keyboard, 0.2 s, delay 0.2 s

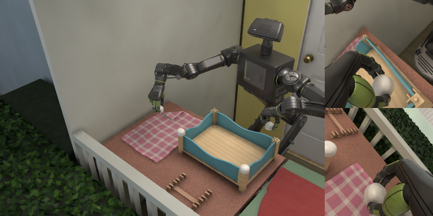R -81 1051 1484, -1 100 -4, -39 -4 -92, 37, tips 15 19 124, 24 70 125, 5 71 125, -10 43 56, -22 41 51. L 478 1047 1284, -3 100 3, 53 4 -85, 36, tips 15 -19 124, 24 -70 125, 6 -70 125, -10 -43 56, -22 -42 51. Base. Camera 1281, -4 58 82, 100 6 0

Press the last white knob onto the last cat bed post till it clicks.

R> x15 L> d9 f12 s2 x14
